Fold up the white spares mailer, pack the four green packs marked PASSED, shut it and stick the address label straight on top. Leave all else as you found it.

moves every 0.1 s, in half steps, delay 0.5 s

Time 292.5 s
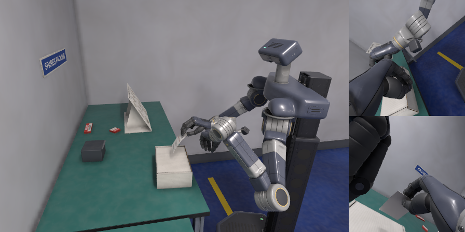C522 R519629505422561491439421493000t515543623i523554624m506553625r490543556l478542551e572651585 L550635478497598521512521403000t514457623i522448626m504449625r487449621l472447609e593646414

hold
hold
hold
hold
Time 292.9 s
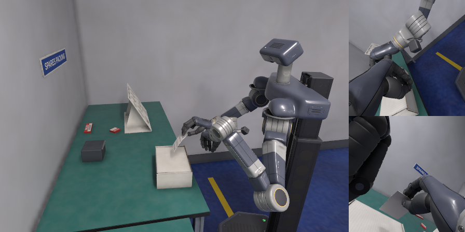C522 R519630506422562492439421494000t515543623i523554624m506553625r490543556l478542551e574651584 L549636479498598521511521403000t514457623i522448626m504449625r487449621l472447609e593646414

hold
R500504504501494502500 L446494496497486499500
R497510508499490503500t500508497 L387490492495470498500
R487514506499494503500 L363490494493466499500e435450496
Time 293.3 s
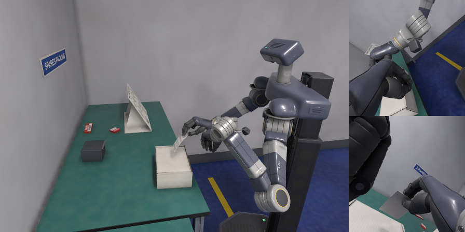C522 R520629505422561492439421493000t515543623i523554624m506553625r490543556l478542551e574651584 L550635479497598521511521403000t514457623i522448626m504449625r487449621l472447609e594647414

R478514501499498503500 L361492494494466501500e436448500
R479516496499498503500 L367492501494466501500e434452510
R479516496499500503500 L378496516496470500500e433458521
R478514499499500503500 L409506556496480502500e436472533
